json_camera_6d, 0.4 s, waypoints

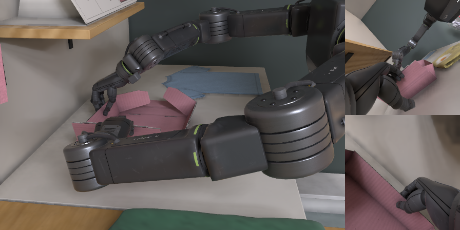R -186 -9 1073, -13 91 39, -98 -18 9, 0, tips 13 34 104, 18 46 105, 3 46 105, -10 47 102, -24 51 91. L -92 64 799, 7 44 89, -7 90 -44, 55, tips 12 -5 104, 18 -73 106, 4 -74 106, -10 -74 102, -23 -76 91. Base. Camera 429, -1 -93 -37
{"right": {"position": [-0.186, -0.009, 1.073], "rotation": [-0.146, 0.368, -0.918, -0.981, -0.176, 0.086], "gripper": 0.000, "thumb": [0.013, 0.034, 0.104], "index": [0.018, 0.046, 0.105], "middle": [0.003, 0.046, 0.105], "ring": [-0.010, 0.047, 0.102], "little": [-0.024, 0.051, 0.091]}, "left": {"position": [-0.092, 0.064, 0.799], "rotation": [0.995, 0.030, -0.092, -0.067, 0.895, -0.441], "gripper": 0.055, "thumb": [0.012, -0.005, 0.104], "index": [0.018, -0.073, 0.106], "middle": [0.004, -0.074, 0.106], "ring": [-0.010, -0.074, 0.102], "little": [-0.023, -0.076, 0.091]}, "base": [0.000, 0.000, 0.000]}

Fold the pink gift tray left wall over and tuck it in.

{"right": {"position": [-0.176, -0.007, 1.073], "rotation": [-0.148, 0.367, -0.918, -0.980, -0.176, 0.088], "gripper": 0.000, "thumb": [0.015, 0.051, 0.098], "index": [0.017, 0.036, 0.101], "middle": [0.004, 0.042, 0.102], "ring": [-0.010, 0.046, 0.101], "little": [-0.023, 0.050, 0.091]}, "left": {"position": [-0.093, 0.064, 0.800], "rotation": [0.995, 0.030, -0.092, -0.067, 0.895, -0.441], "gripper": 0.056, "thumb": [0.012, -0.005, 0.104], "index": [0.018, -0.074, 0.106], "middle": [0.004, -0.074, 0.106], "ring": [-0.010, -0.074, 0.102], "little": [-0.023, -0.076, 0.091]}, "base": [0.001, 0.000, 0.000]}
